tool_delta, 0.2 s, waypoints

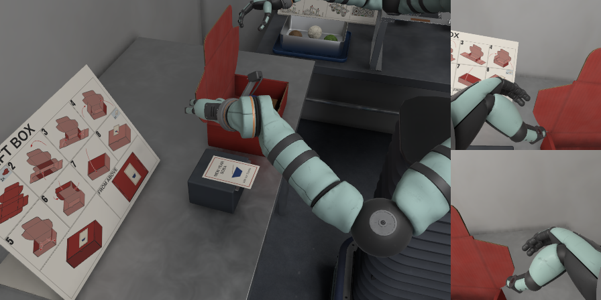R 70 558 1181, -42 55 -72, -88 -4 48, 49, tips 13 9 105, 17 70 105, 3 70 105. L -41 562 778, 3 57 82, 100 1 -4, 49, tips 13 -8 104, 18 -69 105, 3 -70 105. Base. Camera 1556, -1 67 75, 100 1 0

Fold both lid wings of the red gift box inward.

R503512511495507507499t500500500i500500500m500500500 L504476504502508497499t500500500i500501500m500500500 B500500500
